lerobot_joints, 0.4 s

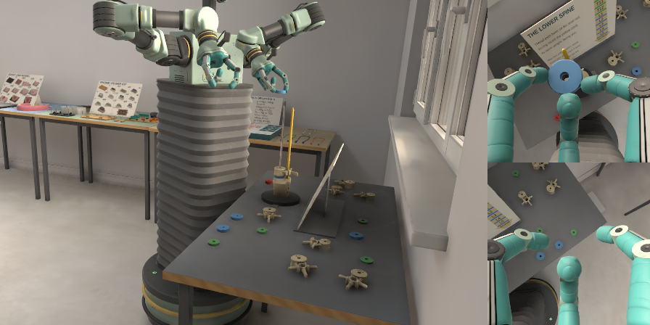R joints 116 62 -105 123 99 -97 -144, 529 -334 432, 58 -14 -81, -49 -85 -21, 50, tips 0 -34 139, 39 22 147, 18 -10 95. L joints 116 8 -102 136 -144 116 25, 413 25 403, 64 11 -77, 38 -90 19, 37, tips 0 24 134, 30 -18 148, 18 11 95. Torso joints 448. Base. Camera 1461 -1084 523, -71 66 -25, 67 74 5
{"right_j1.pos": 116.2, "right_j2.pos": 61.5, "right_j3.pos": -104.8, "right_j4.pos": 122.8, "right_j5.pos": 98.8, "right_j6.pos": -96.5, "right_j7.pos": -144.5, "right_grip.pos": 35, "right_thumb_x.pos": 0.0, "right_thumb_y.pos": -33.6, "right_thumb_z.pos": 139.0, "right_index_x.pos": 39.0, "right_index_y.pos": 22.4, "right_index_z.pos": 146.7, "right_middle_x.pos": 17.9, "right_middle_y.pos": -9.9, "right_middle_z.pos": 95.1, "left_j1.pos": 116.4, "left_j2.pos": 7.7, "left_j3.pos": -101.9, "left_j4.pos": 135.6, "left_j5.pos": -144.2, "left_j6.pos": 116.4, "left_j7.pos": 25.2, "left_grip.pos": 26, "left_thumb_x.pos": 0.0, "left_thumb_y.pos": 24.1, "left_thumb_z.pos": 134.0, "left_index_x.pos": 30.2, "left_index_y.pos": -18.3, "left_index_z.pos": 148.0, "left_middle_x.pos": 17.6, "left_middle_y.pos": 10.6, "left_middle_z.pos": 95.4, "t1.pos": 448.1, "forward.pos": 0.0, "left.pos": 0.0, "turn_left.pos": 0.0}

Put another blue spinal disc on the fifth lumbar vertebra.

{"right_j1.pos": 117.1, "right_j2.pos": 60.8, "right_j3.pos": -104.9, "right_j4.pos": 124.0, "right_j5.pos": 99.4, "right_j6.pos": -97.5, "right_j7.pos": -142.7, "right_grip.pos": 35, "right_thumb_x.pos": 0.0, "right_thumb_y.pos": -33.4, "right_thumb_z.pos": 139.0, "right_index_x.pos": 38.9, "right_index_y.pos": 22.4, "right_index_z.pos": 146.8, "right_middle_x.pos": 17.8, "right_middle_y.pos": -9.8, "right_middle_z.pos": 95.2, "left_j1.pos": 116.7, "left_j2.pos": 8.7, "left_j3.pos": -101.8, "left_j4.pos": 137.3, "left_j5.pos": -144.4, "left_j6.pos": 116.7, "left_j7.pos": 26.0, "left_grip.pos": 16, "left_thumb_x.pos": 0.0, "left_thumb_y.pos": 22.6, "left_thumb_z.pos": 133.1, "left_index_x.pos": 27.5, "left_index_y.pos": -15.1, "left_index_z.pos": 147.3, "left_middle_x.pos": 17.5, "left_middle_y.pos": 10.6, "left_middle_z.pos": 95.4, "t1.pos": 448.2, "forward.pos": 0.5, "left.pos": -1.0, "turn_left.pos": 0.0}
